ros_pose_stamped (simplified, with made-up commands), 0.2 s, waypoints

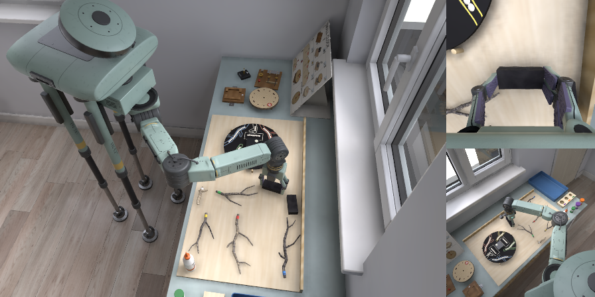R 783 57 34, 0 0 -100, 99 13 0, 79. Base. Camera 1064 -716 1338, -34 51 -79, 87 50 -5
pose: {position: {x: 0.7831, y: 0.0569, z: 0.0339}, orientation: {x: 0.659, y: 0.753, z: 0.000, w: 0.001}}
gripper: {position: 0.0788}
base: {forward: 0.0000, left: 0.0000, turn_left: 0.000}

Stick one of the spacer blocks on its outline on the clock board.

pose: {position: {x: 0.7817, y: 0.0575, z: 0.0573}, orientation: {x: 0.662, y: 0.750, z: 0.000, w: 0.000}}
gripper: {position: 0.0698}
base: {forward: 0.0001, left: 0.0005, turn_left: 0.000}
